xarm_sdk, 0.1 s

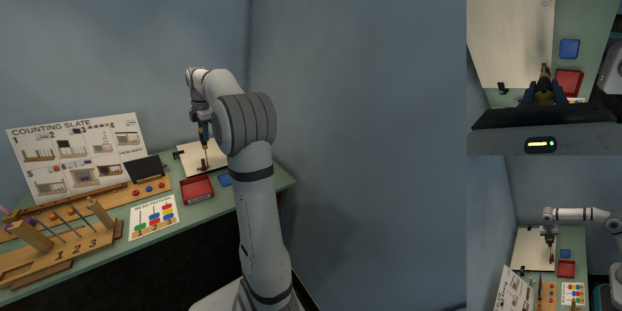R 592 -24 197, -1 1 -100, -99 -12 1, 31. Base. Camera 3 113 515, 74 -34 -58, -42 -91 0
arm.set_servo_cartesian([591.6, -23.5, 196.6, 179.3, 0.8, -83.0])
arm.set_gripper_position(243)
base.move(0.0, 0.0, 0.0)

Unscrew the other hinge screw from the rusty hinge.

arm.set_servo_cartesian([593.2, -23.1, 201.8, 179.4, 1.3, -87.0])
arm.set_gripper_position(4)
base.move(0.1, 0.0, 0.0)
